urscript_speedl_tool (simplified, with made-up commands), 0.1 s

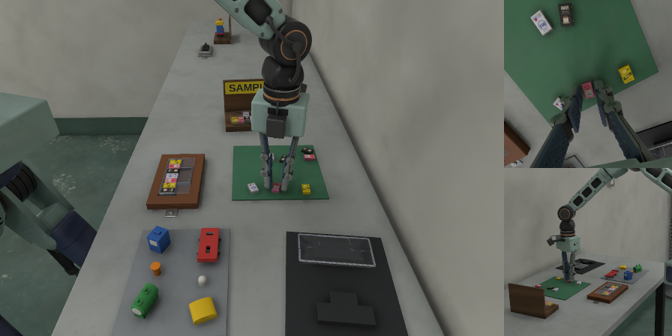R 53 440 551, 1 100 0, 97 0 -23, 21. Camera 1272, 0 60 80, 100 0 0

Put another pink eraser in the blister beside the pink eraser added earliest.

speedl(in_tool([0.001, -0.001, 0.010, 0.00, 0.00, 0.00]), a=5)
rq_move(215)
